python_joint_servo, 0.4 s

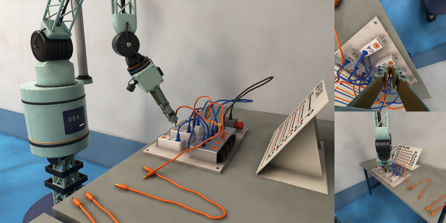R joints 6 38 141 -59 -31 1, 625 87 908, 33 41 -85, -78 62 0, 11. Torso joints 155. Base. Camera 1077 -735 1208, -48 83 -29, 87 50 0
arm.servo_j([0.108, 0.667, 2.463, -1.023, -0.548, 0.019])
arm.gripper.move(0.011)
torso.move(0.155)
base.move(0.000, 0.000, 0.000)

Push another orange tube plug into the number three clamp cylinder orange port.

arm.servo_j([0.108, 0.676, 2.463, -1.012, -0.553, 0.005])
arm.gripper.move(0.000)
